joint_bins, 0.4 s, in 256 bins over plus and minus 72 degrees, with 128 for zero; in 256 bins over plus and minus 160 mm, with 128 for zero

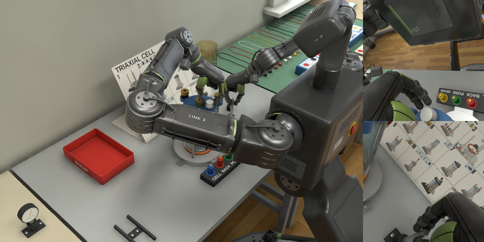R joints 90 55 -95 138 51 -71 70, 387 -132 103, 0 0 -100, 94 34 0, 6, tips 15 35 125, 24 55 126, 7 57 126, -10 40 66, -22 39 59. L joints 103 36 -85 103 137 -88 -67, 337 79 242, -1 4 -100, 75 67 2, 24, tips 17 -27 124, 24 -65 125, 6 -67 125, -10 -43 56, -22 -42 51. Torso joints 364. Base. Camera -288 909 965, 53 -59 -62, -74 -67 1

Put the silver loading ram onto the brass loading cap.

128 128 128 128 128 128 128 0 130 140 122 127 124 125 127 124 124 128 128 125 129 128 126 131 140 131 131 131 125 132 95 127 129 128 128 126 128 129 128 128 128 129 132 128 130 134 128 128 128 128
